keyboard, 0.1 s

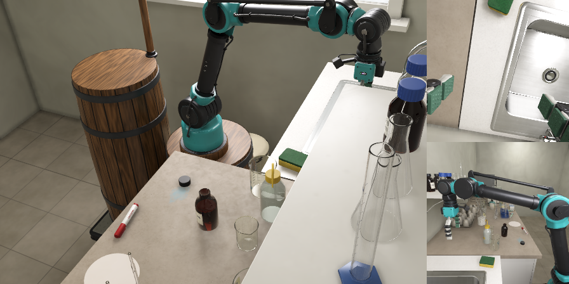R 373 801 1180, 0 100 0, 44 0 90, 116. Camera 1055, -4 60 80, 100 7 0

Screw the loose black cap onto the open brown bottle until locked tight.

-
